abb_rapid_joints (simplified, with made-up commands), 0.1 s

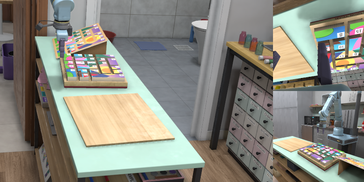R joints -29 25 -9 116 -162 -45 -163, 469 160 166, 1 0 -100, -18 98 0, 72. Torso joints 485. Base. Camera 678 -1659 763, 6 92 -39, 99 -3 10
MoveAbsJ [-28.6,25.2,-9.2,116.2,-161.9,-45.1,-163.5], v10, fine, tool0;
g_MoveTo 72.0;
Set_torso [485.1];
Set_base [0.0,0.0,0.0];

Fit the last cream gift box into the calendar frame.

MoveAbsJ [-28.6,25.0,-9.2,116.6,-162.0,-44.9,-163.5], v30, fine, tool0;
Set_base [-0.1,0.1,0.0];
